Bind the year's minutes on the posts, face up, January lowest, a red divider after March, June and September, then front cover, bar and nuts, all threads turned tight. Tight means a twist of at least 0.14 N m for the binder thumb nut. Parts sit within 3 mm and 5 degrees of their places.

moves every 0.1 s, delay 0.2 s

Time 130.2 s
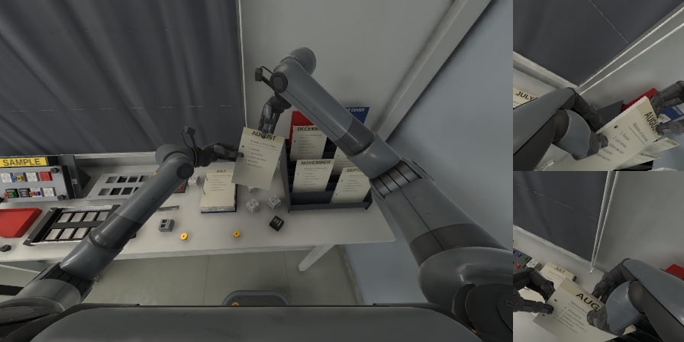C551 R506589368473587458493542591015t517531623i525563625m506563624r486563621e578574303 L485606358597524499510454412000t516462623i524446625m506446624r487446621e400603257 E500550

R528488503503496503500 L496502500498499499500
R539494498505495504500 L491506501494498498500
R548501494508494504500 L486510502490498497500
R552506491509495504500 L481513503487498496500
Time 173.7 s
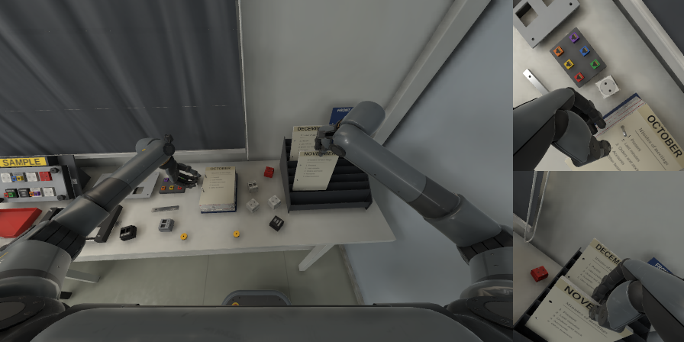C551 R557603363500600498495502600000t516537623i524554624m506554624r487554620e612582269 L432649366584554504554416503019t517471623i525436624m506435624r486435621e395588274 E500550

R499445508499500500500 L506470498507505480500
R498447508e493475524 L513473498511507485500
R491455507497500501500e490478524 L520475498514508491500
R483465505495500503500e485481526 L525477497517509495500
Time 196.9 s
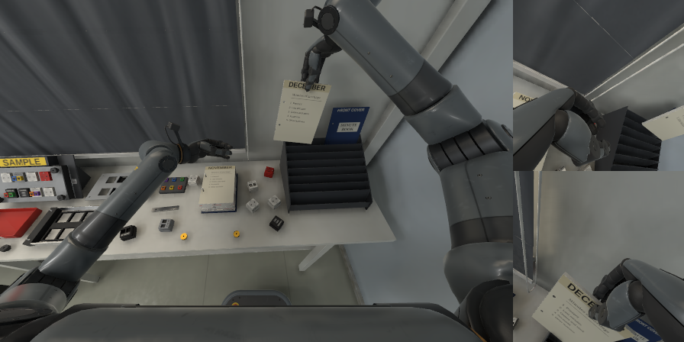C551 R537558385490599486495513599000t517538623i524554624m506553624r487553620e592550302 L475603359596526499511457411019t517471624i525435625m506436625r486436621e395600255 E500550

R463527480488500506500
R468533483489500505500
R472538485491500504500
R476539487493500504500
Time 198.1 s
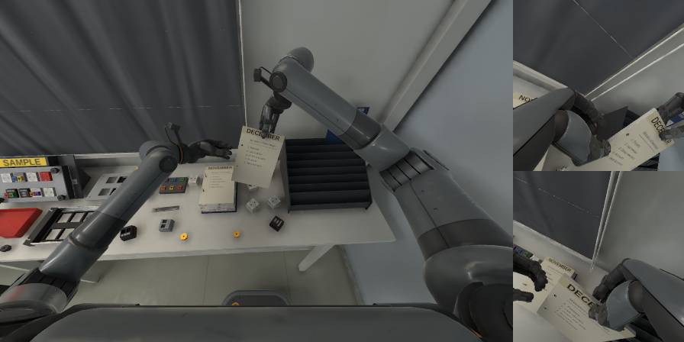C551 R506590368475586456492544590000t517537623i524554624m506553624r487553620e581567304 L475604359596526499511457411019t517471624i525435625m506436625r486436621e395600255 E500550

L511501502500503500500
L516503502500503500500
L519504501t500496500i500503500m500504500r500504500
L518504499t500494500i500505500m500506500r501506500
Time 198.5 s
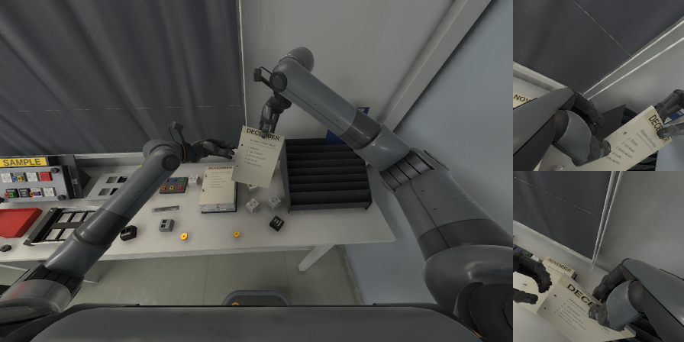C551 R506590368475586456492544590000t517537623i524554624m506553624r487553620e581567305 L478604360596526496508457410019t517471624i525435625m506436625r486436621e396600257 E500550

L515503498m500506500r501506500
L508501499t500495500i500505500m500506499r501506500
Lt500495500i500505500m500506499r501506500
Lt500495500i500505500m500506500r501506499
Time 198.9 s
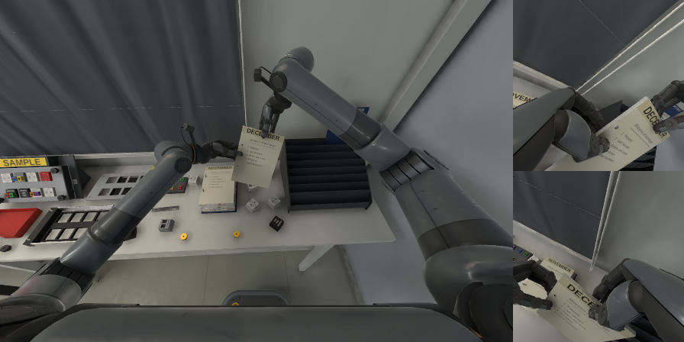C551 R506590368475586456492544590000t517537623i524554624m506553624r487553620e581567305 L485606360596526495508457410009t517466624i525440625m506442625r486442621e399602260 E500550

Rt503524490i499487495m500491496 Lt500500499i499506500m500500499r500502499
Rt501509497i500495498m500497498r500499500 Lt500497499i500503500m500501499r500502499
Rt500499500i500501500m500501500r500501500 Lt502484495i500506497m500504498r500502499
Rt500499500i500501500m500501500r500502500 Lt503472489i499512494m500508497r500503499
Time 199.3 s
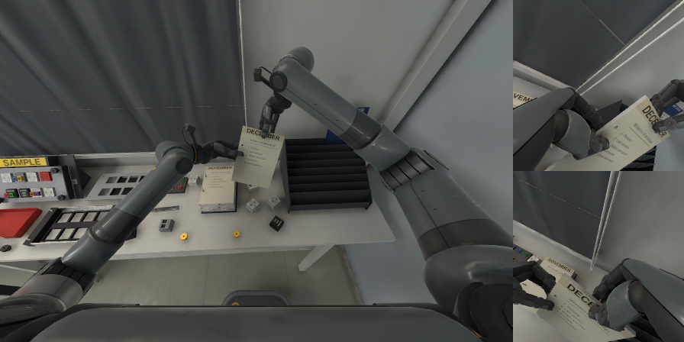C551 R506590368475586456492544590000t517537623i524555624m506553624r487553620e581567304 L485606360596526496508457410004t517465624i524445625m506445625r487446621e400602260 E500550

Rt500499500i500502500m500502500r500503500 Lt505465483i499517491m500510495r500505498
Rt500498500i500502500m500502500r500503500
Rt500495500i501505500m500507500r499507500 Lm500511495r500506497
Rt500496500i501506500m500507500
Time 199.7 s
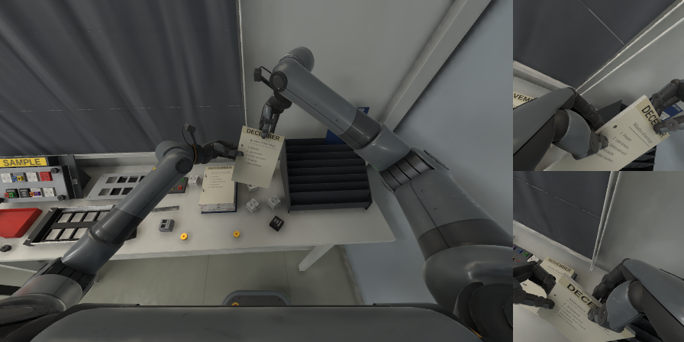C551 R506590368475586456492544590005t517535624i524557625m506556625r487555620e581567305 L485606360596526496508457410000t516462623i524446624m506446624r487445621e400602260 E500550

Ri501506500m500504500 Lt505468484
Ri500504500r500502501
Ri500501500 Lm500511494r500503499
R501497501i500498500
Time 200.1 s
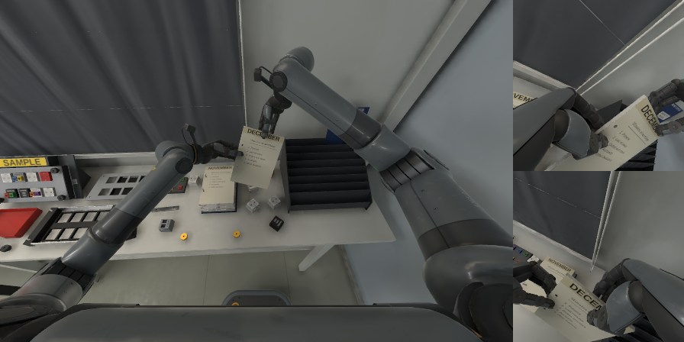C551 R506590368475586456492544590016t517531624i525564625m506563625r486562620e581567305 L485606360596526496508457410000t516462623i524446624m506446625r487447620e400602260 E500550

R502493503
R503488506499501501500
R504487508498502501500t500498500i500501500m500502500r500502500
R503491507497504502500 L497502500498500499500
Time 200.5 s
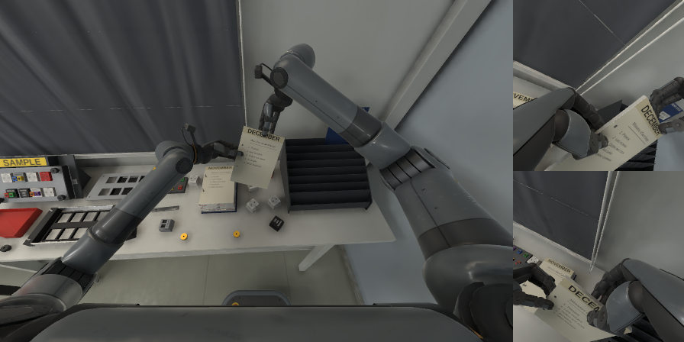C551 R506588369475586455492544589016t517531624i525563625m506563625r486562621e581567305 L485606360596526496508457410000t516462623i524446624m506446624r487446621e400602260 E500550

R500498505494506503500 L493504500495499498500
R497509502491509504500 L486508501492498497500
R494517500489512505500 L481513503488498496500
R493522498488513506500 L475517504484497495500
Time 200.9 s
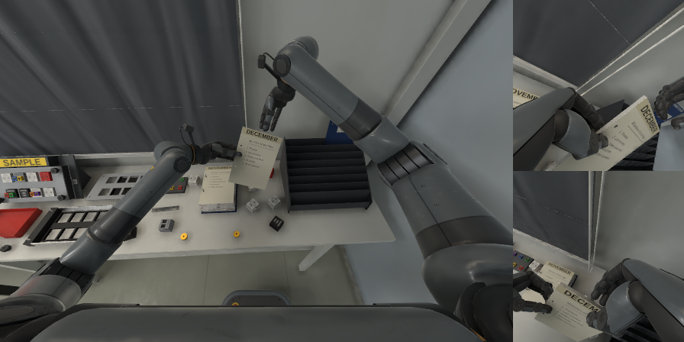C551 R507585371468582452497550586019t516529624i525564625m506565625r486564621e578564306 L483607360597525495508452412000t516462623i524446624m506446624r487447620e399602259 E500550

R493522498489513506500 L472518504482496495500
R493522498489513506500e499511497 L471520503482496495500
R493521497488512506500 L472519503483496494500
R494522497488512506500 L472519503482496494500
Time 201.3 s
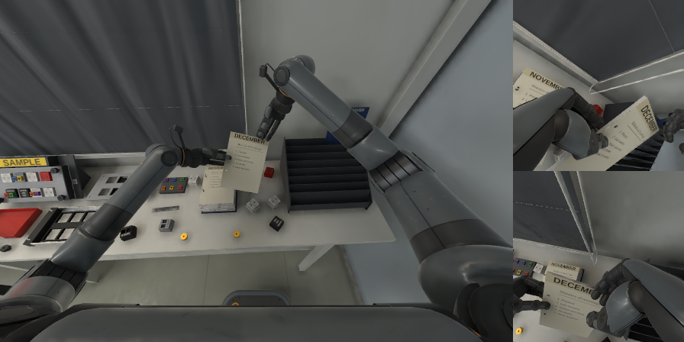C551 R503594370452569446507564576019t516529624i525564625m506565625r486564621e577570305 L472614361599517495508432427000t516462623i524446624m506446624r487447620e397600259 E500550

R493522497489512506500 L472519504482497495500
R493522497489513506500 L472518504483497495500
R493522497488513506500 L473518503483496495500
R493522496488512506500 L473519503482496495500
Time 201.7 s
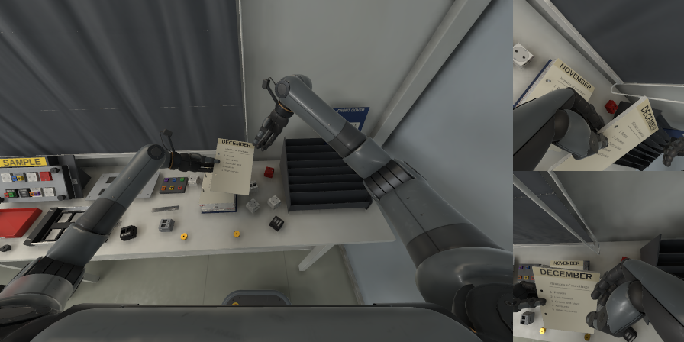C551 R499603369436554446514578561019t516529624i525564625m506565625r486564621e576575304 L459622363600507498505415448000t516462623i524446624m506446624r487447620e396599260 E500550

R493522496489512506500 L472518503482496495500
R493522497489512505500 L473519503483496495500
R492522496488512505500 L476519503484497495500
R492522496488512506500 L481519502488498496500t506467484m500511494
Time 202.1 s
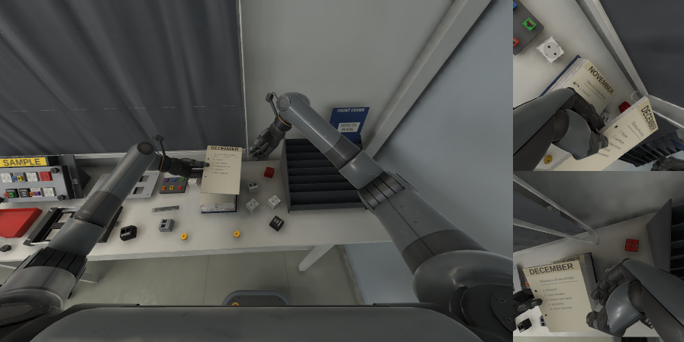C551 R496612368422539451516588544019t516529624i525564625m506565625r486564621e574582301 L447630365600500504501404472000t516462623i524446624m506446624r487447620e396597264 E500550

R492523496489512506500 L487518501491498497500
R489525496490512505500 L494515501
R488527497490512505500 L498510500
R486528497490511505500 L499505500500500500500
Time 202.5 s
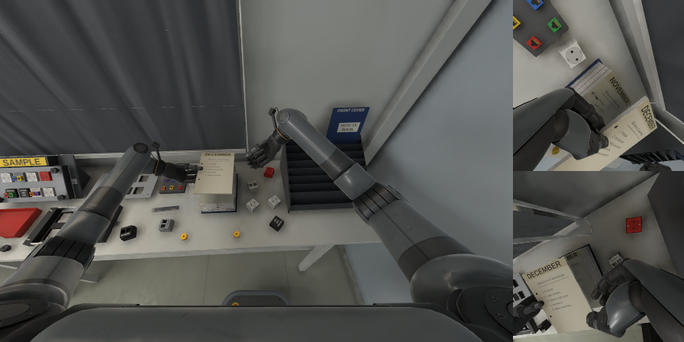C551 R492621367411524460514596525019t516529624i525564625m506565625r486564621e573588297 L440638366600495508496401489000t517462624i524446624m506447624r487447620e399596269 E500550

R485528497491510505500
R486527497492509504500
R489522498493507503500
R492515499495505502500
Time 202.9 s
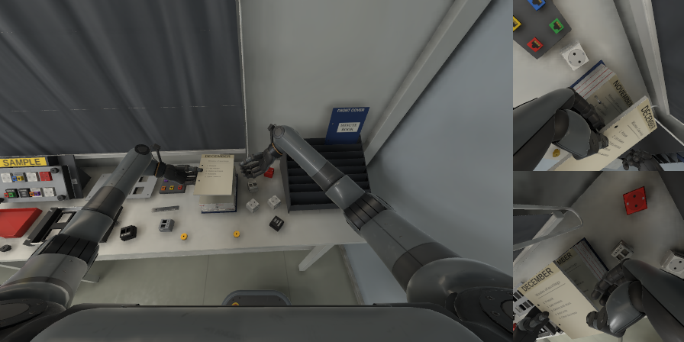C551 R485633366404511473509599509019t516529624i525564625m506565625r486564621e568594293 L440640366600495508496401489000t517462624i524446624m506447624r487447620e400596270 E500550

R495509499497503501500
R498504500
hold
hold
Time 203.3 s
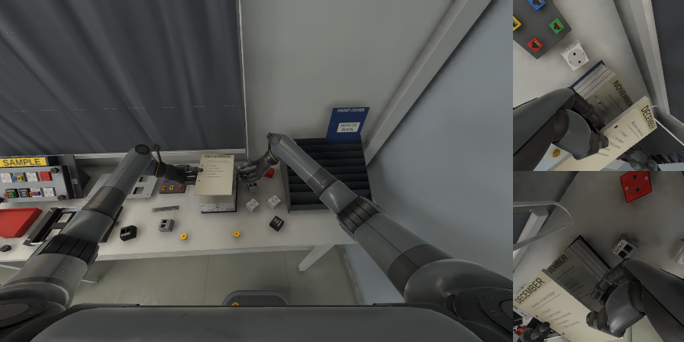C551 R482639366403507478507600501019t516529624i525564625m506565625r486564621e564597292 L440640366600495508496401489000t517462624i524446624m506447624r487447620e400596270 E500550

Li499516493m500512494r500501500
hold
hold
R496503498502501502500
R491505497504501504500
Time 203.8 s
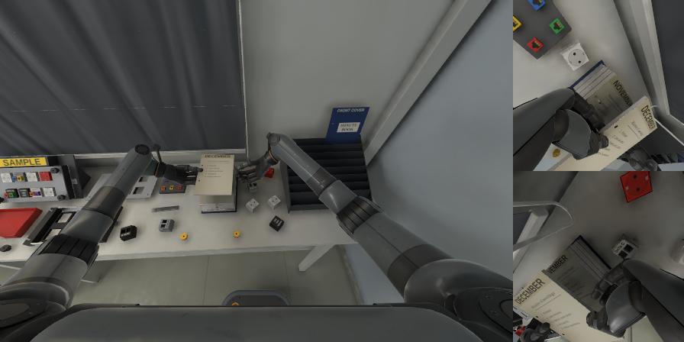C551 R482639366403507478507600502019t516529624i525564625m506565625r486564621e564597292 L439640366600495508496401489000t517462624i524446624m506447624r487447621e400596270 E500550

R485505496504501504500
R481503497503501503500t500504500i500497500m500497500r500496500
R481501498t500506500i500495500m500495500r501494500
R485500500t500506500i500495500m500494500r501494500
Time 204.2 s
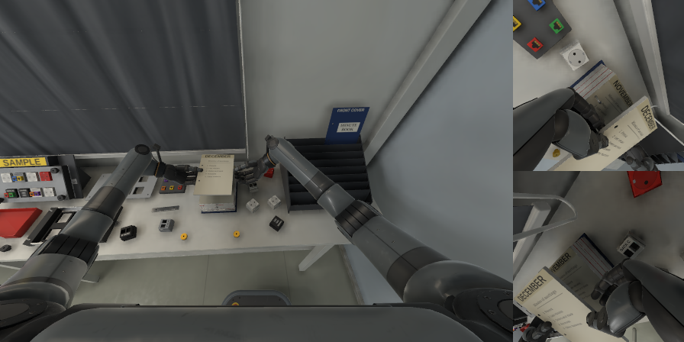C551 R478641366402504480503600506019t516529624i525564625m506565625r486564621e563599291 L439640366600495508496401489000t517462624i524446624m506447624r487447621e400596270 E500550

R491500500t500505500i499495500m500494500r501494500
Rt500505500i499495500m500494500r501494500
Rt500505500i499494500m500494500r501494499
Rt501500500i499494500m500495500r500499499 Lt503474489i499512495m500509495
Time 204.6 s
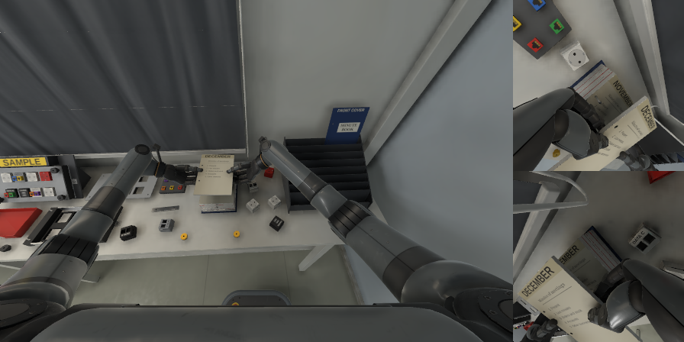C551 R472641365402503480502600507007t516535624i525559625m506558625r487557621e559599291 L440641366600495508496401489000t517462624i524446624m506447624r487447621e400596270 E500550

Rt501509497i500496498m500498498r500498499 Lt501491497i500504498m500503498r500501500
Rt503522491i499491495m500496496r500497499 Lt500501500i500499500m500499500r500499500
Rt504533484i499486492m500493495r500496498 Lt500501500m500499500r500498500
Rt505533483i499483491m500491495r500495498 Lt500501500i500498500m500498500r500497500
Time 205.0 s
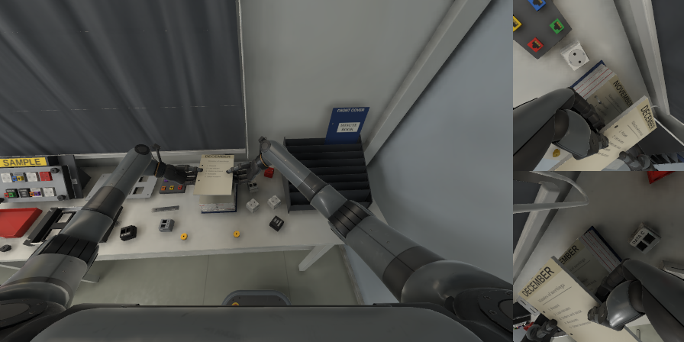C551 R472641365402503480502600507003t516535624i524554625m506554625r487554621e559599291 L439640366600495508496401489000t517463624i524446624m506447624r487448621e400596270 E500550

Rt505531484i498481491m500490495 Lt500501500i500498500m500497500r500497500
Rt504530485 Lt500505499i500495500m500494500r499493500
Li501494500m500494501r499493500
Lt500503500i501494500m500496500
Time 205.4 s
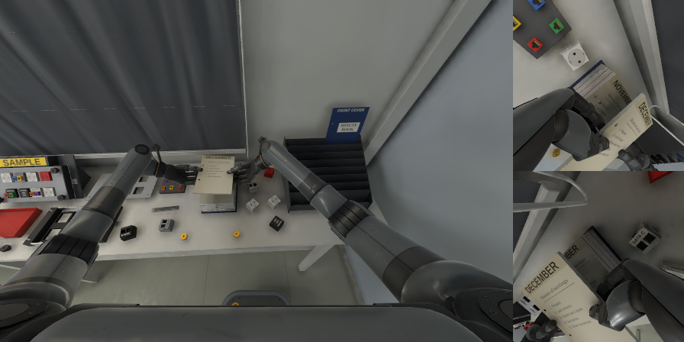C551 R472641365402503480502600507000t517539623i524556624m506555624r487554621e559599291 L439640366600495508496401489006t517465624i524442624m506444624r487445621e400596270 E500550

Li500495500m500498500r500497500
L500500499
L496500499i500501500
L491500500i500503500
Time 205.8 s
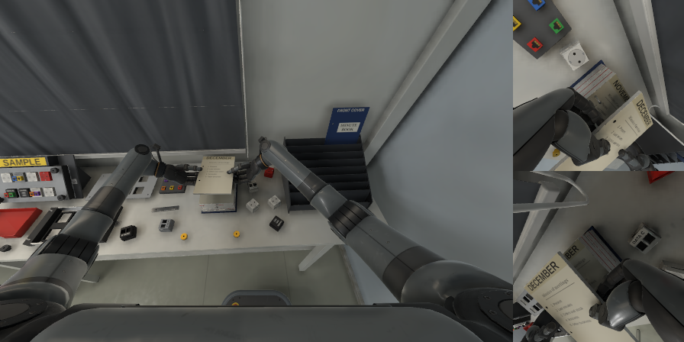C551 R472641365402503480502600507000t517539623i524556624m506555624r487553621e559599291 L440640366600495508495401489017t517469624i525435625m506438624r486438621e400596270 E500550

L484499500
R500499500501500500500 L480500499499500501500
R500498500501500499500 L481505499497501503500
R500498501501499497500 L486510501496501505500
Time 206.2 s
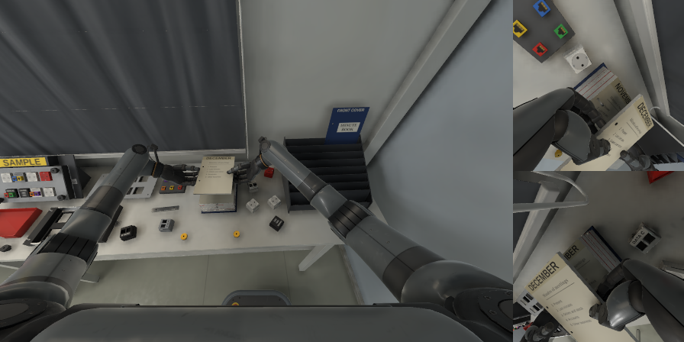C551 R472641365402503480502600507000t517539623i524556624m506555624r487553621e559599291 L436640366600495508495401489016t517469624i525436625m506438625r486437621e399595271 E500550

R500500502501499496500 L493514502494502506500
R500502502501499496500 L499515502494502506500
R500503500500499498500 L501512502495501505500
R500504499 L500508501497500504500
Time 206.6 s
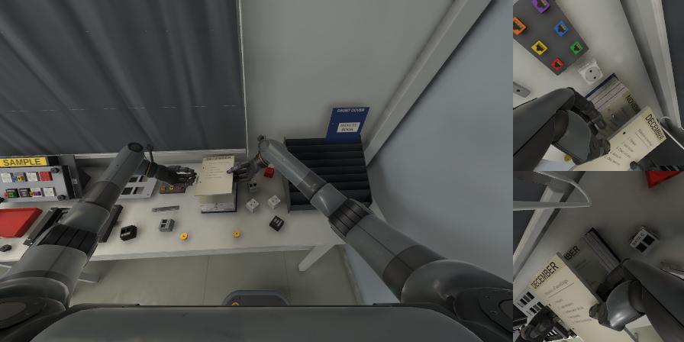C551 R472641366402508479506599509000t517539623i524556624m506554624r487553621e559598292 L429645366600501506502400495016t517469624i525437625m506438625r486437621e400593275 E500550

hold
hold
hold
R499504500501499499500
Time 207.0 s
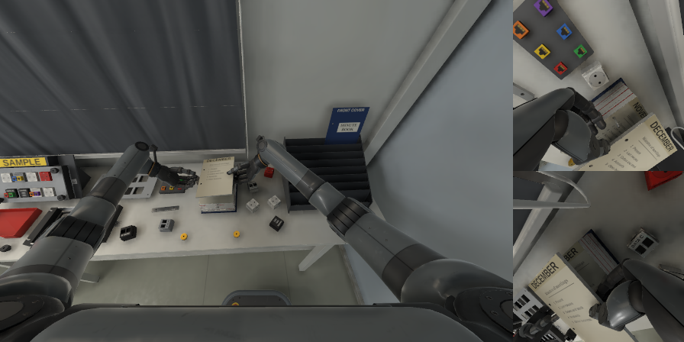C551 R472643366403510479508599509000t517539623i524556624m506554624r487553621e558597292 L429648367600507505507400500016t517469624i525437625m506438625r486437621e402592278 E500550

R499509500502499499500
R499510500502499499500
R499508499
hold
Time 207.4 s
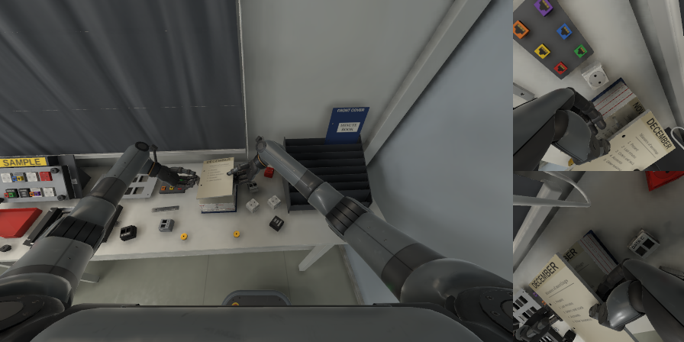C551 R471645366403511478509599510000t517539623i524556624m506554624r487553621e557597292 L429648367600507505507400500016t517469624i525437625m506438625r486437621e402592278 E500550

hold
R501500500
Rm500491496r500495498
hold
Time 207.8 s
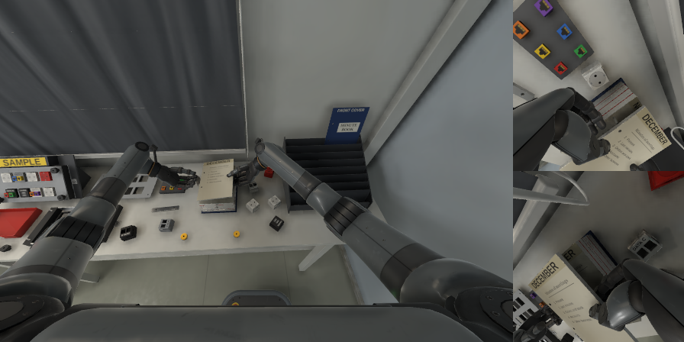C551 R471647365403512477509599511000t517539623i524556624m506554624r487553621e556597293 L429648367600507505507400500016t517469624i525437625m506438625r486437621e402592278 E500550

R500500501500501500500
R499501502
R499503501
R500504500
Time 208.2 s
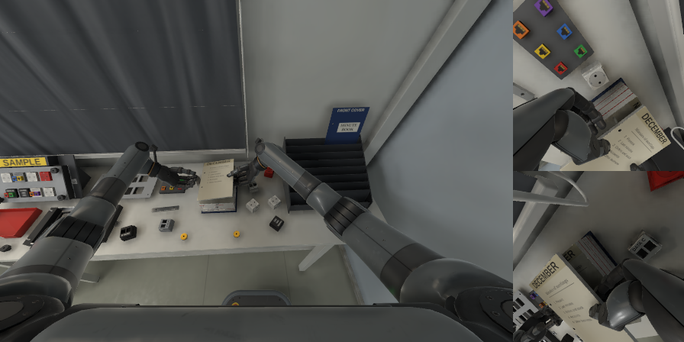C551 R471647366403512478510599511000t517539623i524556624m506554624r487552620e556597292 L429648367600507505507400500016t517469624i525437625m506438625r486437621e402592278 E500550

R500504500
R500504500
R500504499
R500503499501500500500
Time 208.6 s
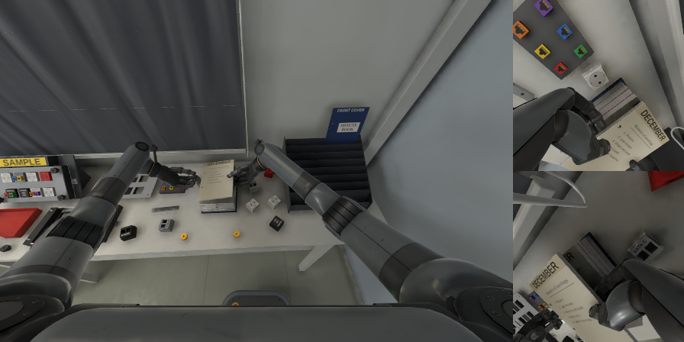C551 R471649366403512478510599511000t517539623i524556624m506554624r487552620e555597293 L429648367600507505507400500016t517469624i525437625m506438625r486437621e402592278 E500550

hold
R500501500
hold
hold
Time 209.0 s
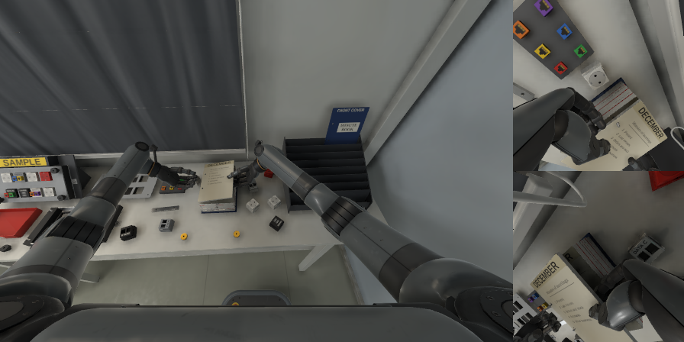C551 R471650366403512478510599512000t517539623i524556624m506554624r487552620e554597293 L429648367600507505507400500016t517469624i525437625m506438625r486437621e402592278 E500550

Rt502524490i499485494m500494498r500497499
R500500500500501498500t501508497i500495498m500498499r500499500
R501500500500502496500t500499500i500501500m500501500r500501500e506500501
R502500499499503494500i500502500m500502500r500502500
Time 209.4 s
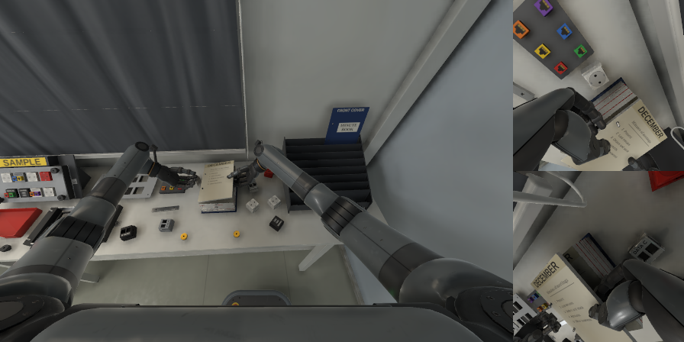C551 R471650366403513478511599512000t517538623i524556624m506554624r487552620e554597293 L429648367600507505507400500016t517469624i525437625m506438625r486437621e402592278 E500550

R503500499498505490500t500499500i500502500m500503500r500503500
R505501499498508486500t500499500i500502500m500503500r500503500
R504500499499509484500t500496500i500504500m500506500r499506500
R504500499499508484500i500503500m500507500
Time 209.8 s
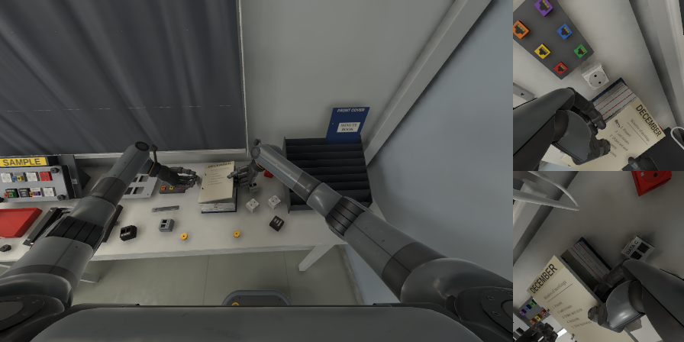C551 R472651366404525484524597509005t517536624i525558625m506556624r487554621e557597293 L429648367600507505507400500016t517469624i525437625m506438625r486437621e402592278 E500550

R504501499498507485500m500507500r499506500
R504502500498506488500m500502500r500504500
R506504500499504493500r500503500
R508504500m500498500r500501500
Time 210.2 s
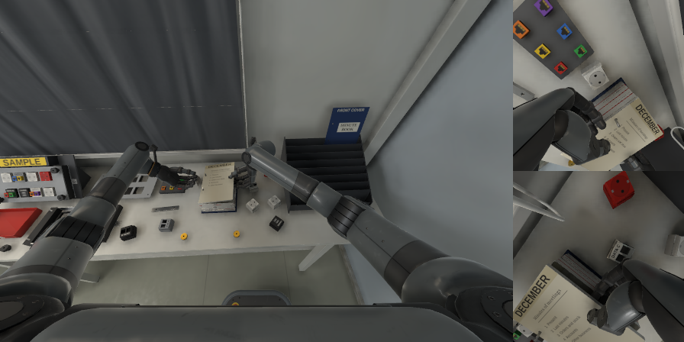C551 R474652366411546495546589503014t517532624i525562625m506563624r486562621e558596293 L429648367600507505507400500016t517469624i525437625m506438625r486437621e402592278 E500550

R510498500r500499500
R510491500t500499500i500501500m500499500r500499500 L501499500t500502500i500498500m500498500r500498500
R507490500501498499500m500501500 L500494500
R504490500502497497500 L500487499i500499500
